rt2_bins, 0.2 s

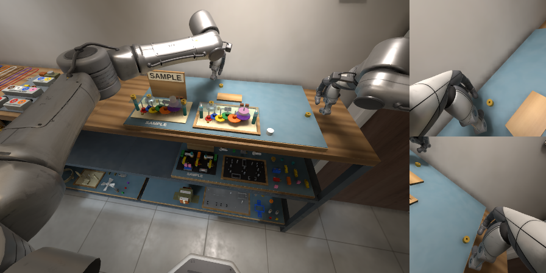R 664 -306 935, 0 0 -100, 100 0 0, 16, tips 16 28 122, 17 73 124, 7 47 80, -11 44 72. L 823 68 936, 0 1 -100, -97 26 0, 16, tips 16 -28 122, 18 -73 123, 7 -47 80, -11 -43 71. Base. Camera 135 11 1297, 67 11 -74, 16 -99 0

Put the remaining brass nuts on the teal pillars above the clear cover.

0 129 126 125 128 128 128 216 128 128 128 128 128 128 128 128 128 128 128 128 130 128 124 128 128 128 216 128 128 128 128 128 128 128 128 128 128 128 128 128 128 128
